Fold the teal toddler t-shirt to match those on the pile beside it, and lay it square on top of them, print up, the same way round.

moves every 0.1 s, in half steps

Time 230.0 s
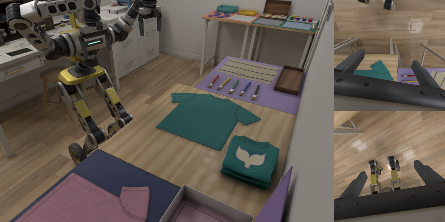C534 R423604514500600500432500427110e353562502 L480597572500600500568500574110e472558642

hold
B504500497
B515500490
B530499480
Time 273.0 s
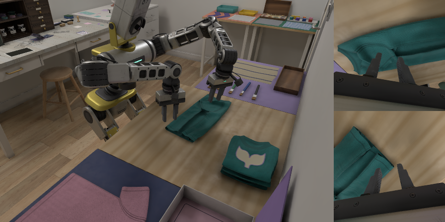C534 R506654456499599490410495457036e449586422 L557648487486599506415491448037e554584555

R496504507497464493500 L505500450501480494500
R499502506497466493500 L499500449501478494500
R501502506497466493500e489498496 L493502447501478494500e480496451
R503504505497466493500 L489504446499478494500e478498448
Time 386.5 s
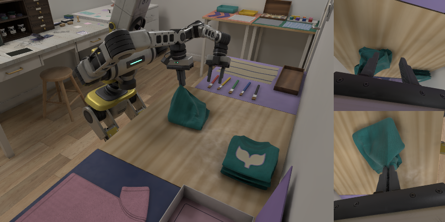C534 R521633495516598492414517548003e465570446 L561643523483585450588490454048e545604617

R507510508
R510520512
R515526516
R523530517
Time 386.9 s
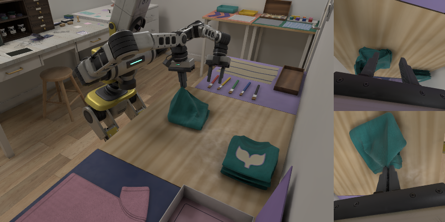C534 R523637498515598492414517548003e468572448 L561643523483585450588490454048e545604617

R528530514
R531530509
R534530505
R536530504
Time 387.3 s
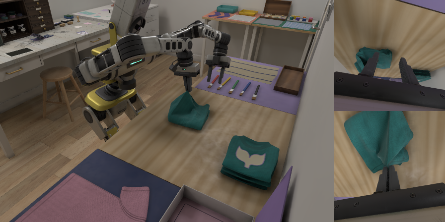C534 R530644500515599492414517548003e474576451 L561643523483585450588490454048e545604617

R535532501
R529530500
R524528501
R518522502
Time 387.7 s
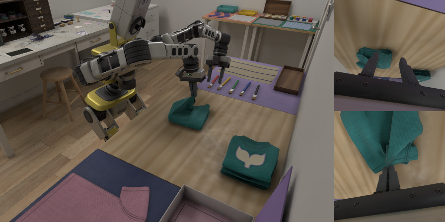C534 R536651500515598492414517548003e479581454 L561643523483585450588490454048e545604617

R510514500
hold
hold
hold
hold
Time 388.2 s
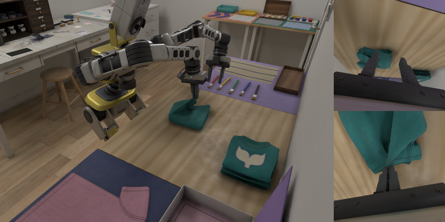C534 R538653500516598492414517548003e479582455 L561643523483585450588490454048e545604617

R500504500
R502508500
R502512500
R500516502
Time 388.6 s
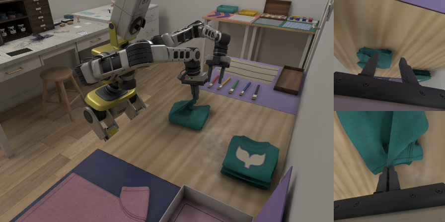C534 R538655500516598492414517548003e480583455 L561643523483585450588490454048e545604617

R495520505
R488520508
R483514513
R478508518
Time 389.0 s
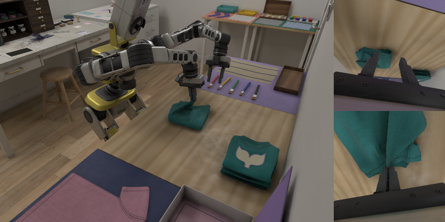C534 R535658502516598492414517548003e481584455 L561643523483585450588490454048e545604617

R476500517
R474496517
R474496517e494484507
R476496517
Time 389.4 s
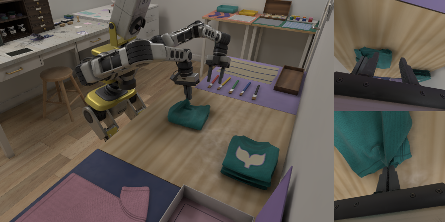C534 R529658506516598492414518548003e480581456 L561643523483585450588490454048e545604617

R476498517
R474502517
R474508515
R479512514
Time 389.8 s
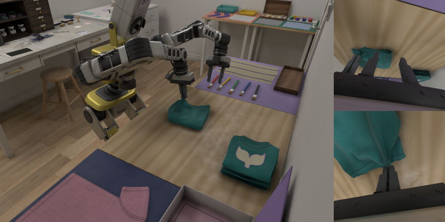C534 R524659510516598492414518548003e479579457 L561643523483585450588490454048e545604617

R485514511
R490514508
R493512505
R495506503
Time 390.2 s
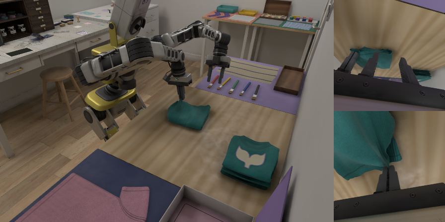C534 R522661511516598492414518548003e480580458 L561643523483585450588490454048e545604617

hold
R500500500
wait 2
R497500503
R492498507498500502500
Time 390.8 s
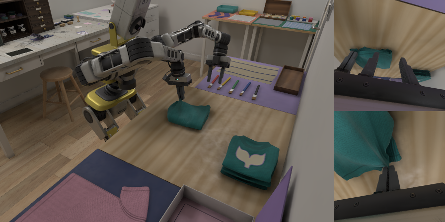C534 R521662512515598492414517548003e480580458 L561643523483585450588490454048e545604617

R485496513
R478498516
R476504517
R478508518
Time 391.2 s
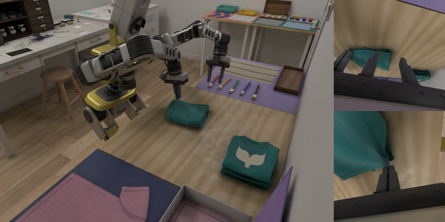C534 R517662515515598491414518548003e480578460 L561643523483585450588490454048e545604617

R478516516
R483520511
R489518506
R493512503
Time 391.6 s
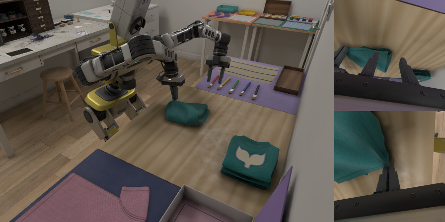C534 R514665517515598491414518548003e481579462 L561643523483585450588490454048e545604617

R498506502
hold
hold
hold
R500498500502498498500 L498500502498502502460
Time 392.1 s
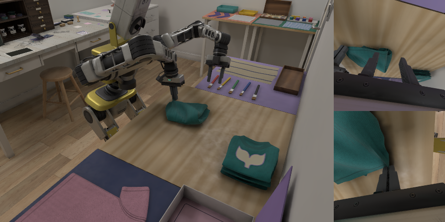C534 R513666518515598491414517548003e481579463 L561643523483585450588490454048e545604617

R500492498504498499500 L491502502497504503460
R503484497507500497500 L483504503497504505473
R503478497511500496500 L475506503494506507500
R505472495514500493500 L466506505492510509500
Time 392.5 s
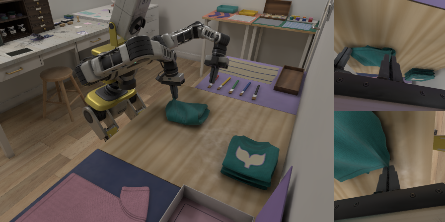C534 R514663517517598497414517548003e479578458 L558644523478583448587492451004e545606619

R506470491516500493500 L462506506492512510500
R508470490516500493500 L458508505490512510500
R506470489516500493500 L456510505489512512500
R509470488516500493500 L454508504491512512500
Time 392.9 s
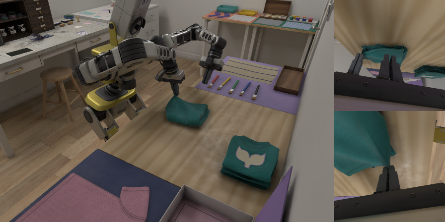C534 R515657515522597507415516550003e474578449 L550646524468577445583495444004e542610622

R509472486515500495500 L456508503492512510500
R510474484515500495500e473502462 L457508501489512512500
R510474484514500493500 L455506499489512512500
R508476481514500493500 L455506499491512512500
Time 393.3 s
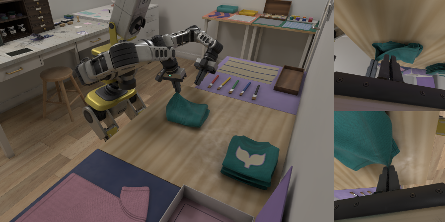C534 R517651512527595518416514552003e468578440 L540647525456569443578497437004e540613624

R508480483511500494500 L456508497491514512500
R506486489509500498500 L458506497491512512500
R505492495504498499500 L458504497492512510500
R502498498502500498500 L464504496492510509500
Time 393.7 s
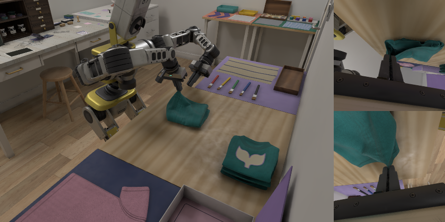C534 R518647509530592526416513552003e464581435 L529649524444560443571500429004e540614625

L472504496492508507500
R500500500 L482502498495506505500
L488502499
L494502499500500502500
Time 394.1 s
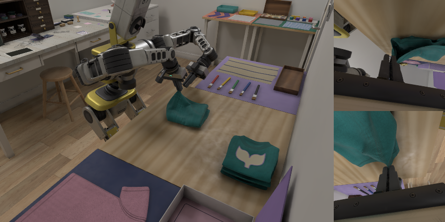C534 R519647509530592526416513553003e464581435 L525649524439556444568500426004e540614624

hold
hold
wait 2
L500500500
R500500500502500498500 L496500499
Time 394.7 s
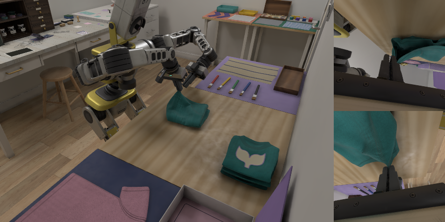C534 R519646509531592526416513553003e464581435 L524650523439555443568500427004e540614624

L493502496
R498500500504500499500 L489504494
R500500500505500497500 L483508492
R500500500505500497500 L479508491
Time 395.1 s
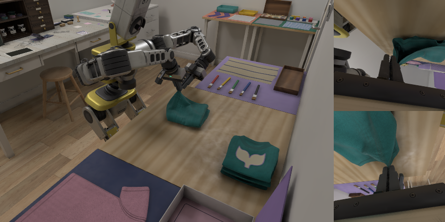C534 R519646509532590529416513553003e463581434 L521651522439555443568500427004e541613624

R500500500505500497500 L476510489
R500500500505500497500 L473510484
R500500500504500499500 L473512482
R500500500502500498500 L472512480
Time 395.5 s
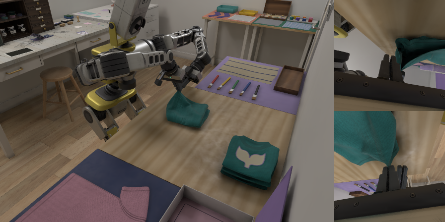C534 R519646509534589532416512554003e462583432 L515653518439555444568500427004e543612621

R500500500 L474512478e520496476
L475512474e523498470
L481512473
L487510473
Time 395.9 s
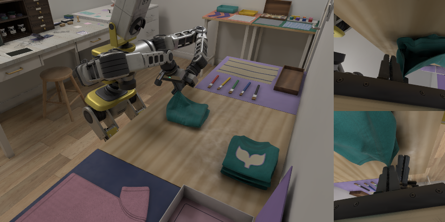C534 R519646509534588532417513554003e462583432 L510656513439555444568500426004e548611615

L496510471
L505510468
L515508470
L520506474
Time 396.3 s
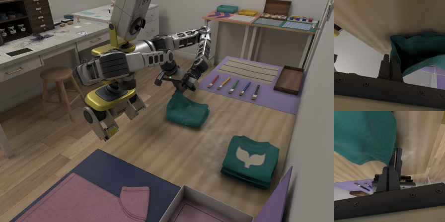C534 R519646509534588532417513554003e462583432 L512658506439555444568500426004e553609607

R500502500 L526506475
L529506478
R502504502 L529506480
R502506502 L529504482
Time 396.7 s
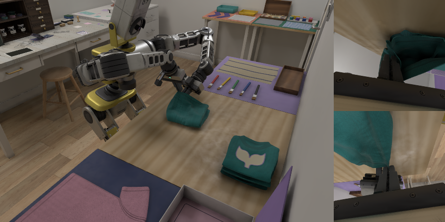C534 R519647509534588532417513554003e462583432 L517659502439555444568500426004e556609602

R502508502 L527504487
R502508502 L522502491
R502508502 L518502492
R502506502 L514502493
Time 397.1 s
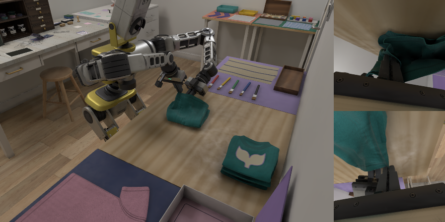C534 R519649509534588532417513554003e463584432 L523660499439555444568500426004e557609600

R502504500 L511502496500500500497
R502502500 L507500497
L502500498500500500505
L500500500500500500506
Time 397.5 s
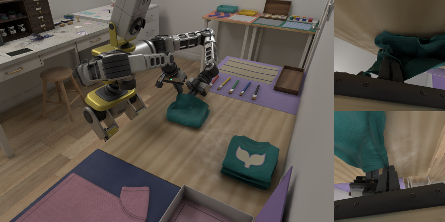C534 R519649509534588532417513554003e463584432 L524660498439555444568500426004e557609599

hold
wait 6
L502500500
L505500503
L509500508
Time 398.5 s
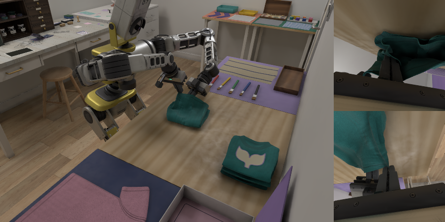C534 R519649509534588532417513554003e463584432 L524660499439555444568500426002e557609599

L514500513
R500502500 L519498518
R500504500 L520498521
R502506502 L524496523500498498500
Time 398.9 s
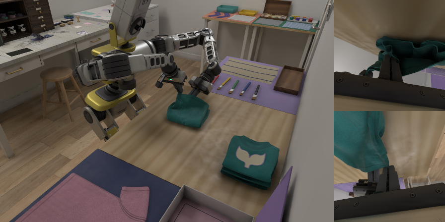C534 R519650509534588532417513554003e463584432 L528659503439555444568500426002e555610603

R502508502 L525494526502498498500
R502512500 L525490528502498498500
R502514500 L525488526502498498500
R504514501500500502500 L525488526503498497500
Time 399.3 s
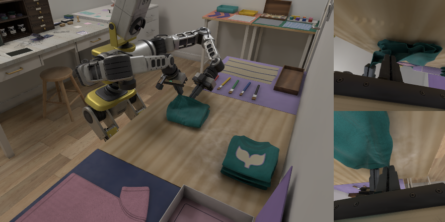C534 R520652510534588532417513554003e464585433 L534657508441557443569500428002e552611609

R504516501497500503500 L525488526503496497500
R504516501493500505500 L526486524503496497500
R505516503490500506500 L524484523503496497500
R506518501488500508500 L526484524505496497500
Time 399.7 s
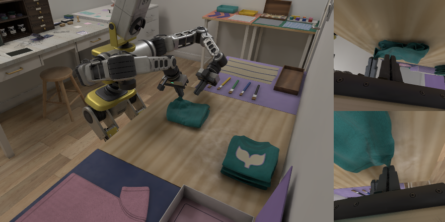C534 R521656510531591528416512553003e468586436 L539654514444560443571500430002e549611614

R504518501486500509500 L526484522505494497500
R504516501486498509500e522490531 L526484520505494497500
R504516501486498509500 L526482520505494497500
R504514501486500509500 L524484520505494495500
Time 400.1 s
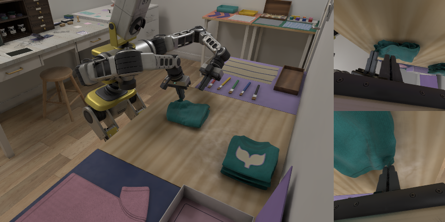C534 R522659510524595518415511551003e473584442 L545650519448563443574500433002e547611617

R503514503488500510500 L523486517503494495500
R502512502488500510500 L519488514503494497500
R502510500490500508500 L514490509502496498500
R502506500493500505500 L509494506502498498500
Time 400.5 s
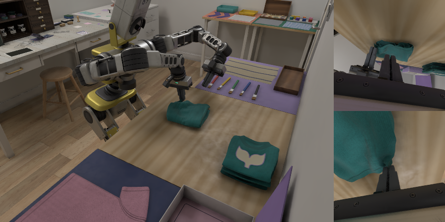C534 R522662511517598510414510550003e477585448 L549648522452566442577500436002e545611619

R500504500495500503500 L505496503
hold
hold
hold
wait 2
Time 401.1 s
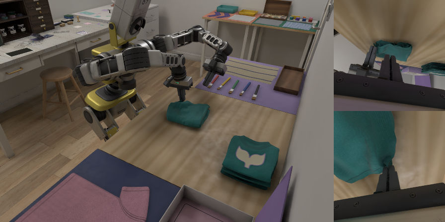C534 R522662511516598508414510550003e478585449 L550647522453567442577500436002e545611619

R500500500500500500540 L500500500500500498540
R500500500500500500540 L500500500500500498540
R500500500500500500533 L500500500500500500539
hold
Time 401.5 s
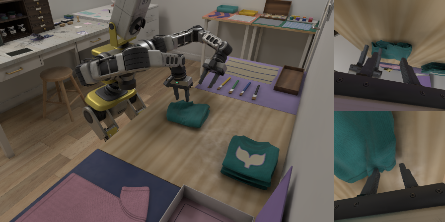C534 R522662511516598508414510550052e478585449 L550647522453567442577499436052e545611619

hold
R500496500
R500492500
R500486502
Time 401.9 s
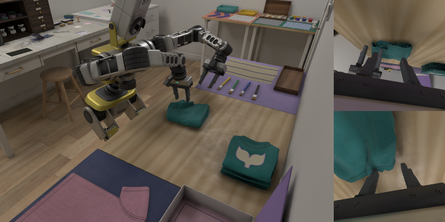C534 R522662511516598508414510550052e477584449 L550647522453567442577500436052e545611619

R498480502502500500500
R497474497 L498500500502498498500
R495470493502500500500 L495498497505498497500
R492470488502500500500 L490496492507498495500
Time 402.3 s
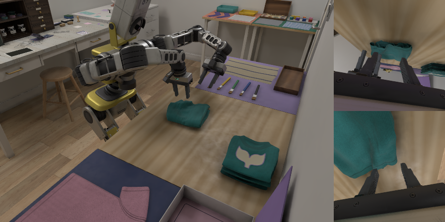C534 R522657510516598508414509550052e475582447 L550647522454568443578500437052e545611619

R490470479504498499500 L484498488510496492500
R488476469 L479496483513494488500
R485480464502500500500 L474494480515494487500e512478480
R486484462 L472496480517494487500e516472475
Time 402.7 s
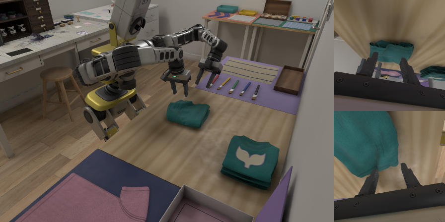C534 R519651504516598511414508549052e470581441 L545646519462577449580499440052e547608616

R486488458502500500500 L472498480517494487500e517470469
R485492456504500501500 L472500480517492485500e515464466
R485492458504500501500 L470500479519492486500e519466461
R486494458 L470500479519494486500e520464453
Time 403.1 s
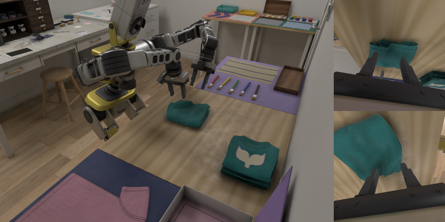C534 R516649496516598513414507550052e462582433 L539646515472586457583499444052e551600609

R488498459502500500500 L472504480517494487500e515456448
R488500461 L472504480517492485500e514454446
R488500463504500501500 L470506479517492485500e513456441
R489502465 L470506479517494487500e508454434
